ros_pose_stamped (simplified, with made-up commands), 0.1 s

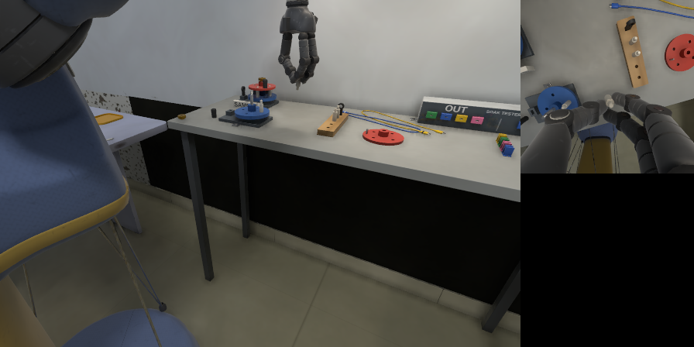R 713 -117 1011, 1 -3 -100, -9 -100 3, 0, tips 0 -11 176, 15 16 179, -15 4 175. Base. Camera 34 -637 1152, 62 62 -48, 70 -71 -2
pose: {position: {x: 0.7132, y: -0.1174, z: 1.0113}, orientation: {x: 0.999, y: -0.044, z: 0.006, w: 0.016}}
gripper: {position: 0.0000}
thumb: {thumb_x: 0.0000, thumb_y: -0.0107, thumb_z: 0.1759}
index: {index_x: 0.0152, index_y: 0.0163, index_z: 0.1789}
middle: {middle_x: -0.0152, middle_y: 0.0040, middle_z: 0.1750}
base: {forward: 0.0000, left: 0.0000, turn_left: 0.000}

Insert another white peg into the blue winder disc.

pose: {position: {x: 0.6840, y: -0.0711, z: 1.0111}, orientation: {x: 0.999, y: -0.044, z: 0.008, w: 0.021}}
thumb: {thumb_x: 0.0000, thumb_y: -0.0018, thumb_z: 0.1720}
index: {index_x: 0.0152, index_y: 0.0024, index_z: 0.1738}
middle: {middle_x: -0.0152, middle_y: 0.0025, middle_z: 0.1743}
